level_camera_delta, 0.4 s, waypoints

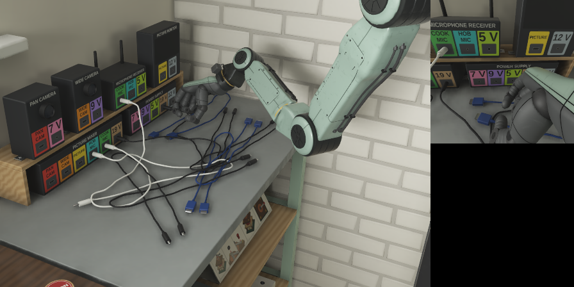R -82 663 1424, -40 84 -37, -67 0 74, 7, tips 23 36 126, 24 73 127, 8 53 87, -13 48 78. Base. Camera 707, 1 46 89, 100 -2 0

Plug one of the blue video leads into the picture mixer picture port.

R482519484500500500509t500495503i499508503m499500502r500500502 B500500500
